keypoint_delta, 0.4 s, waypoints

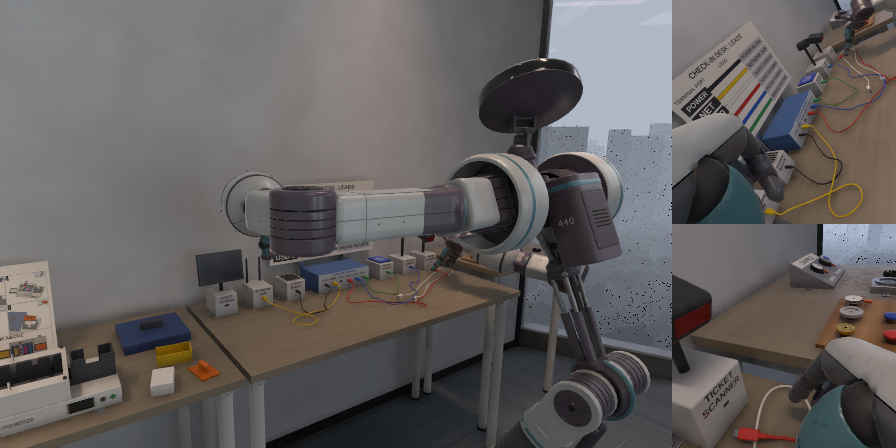R 514 575 1997, -39 82 42, 73 0 68, 74, tips 22 -6 154, 22 122 155, 9 54 93. L -189 339 1271, 0 98 18, -30 17 -94, 9, tips 24 -38 133, 26 -80 135, 9 -54 93. Base. Camera 1425, 0 18 98, 100 0 0

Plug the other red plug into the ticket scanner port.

R500501501497499496503499502t500499499i500499499m500500500 Lt500501500i499500500m500500500 B500500500
